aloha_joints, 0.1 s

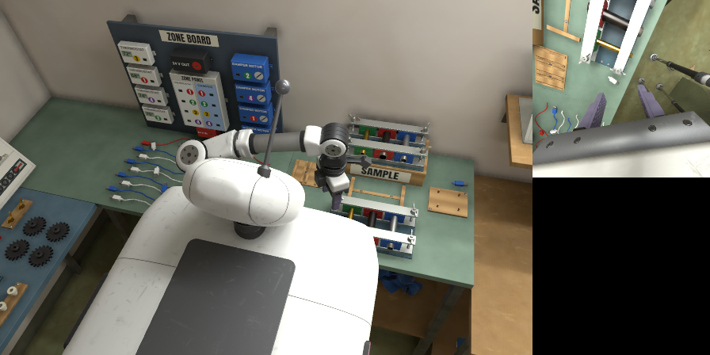R joints -55 101 64 134 63 100 152, 534 -77 1067, 0 0 -100, -82 -57 0, 56. Torso joints 643. Base. Camera -195 -189 2034, 60 24 -76, 29 -95 -8
[-0.963, 1.771, 1.109, 2.337, 1.098, 1.751, 2.647, 0.51, 0.643, 0.000, 0.000, 0.000]

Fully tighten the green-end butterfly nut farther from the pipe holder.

done
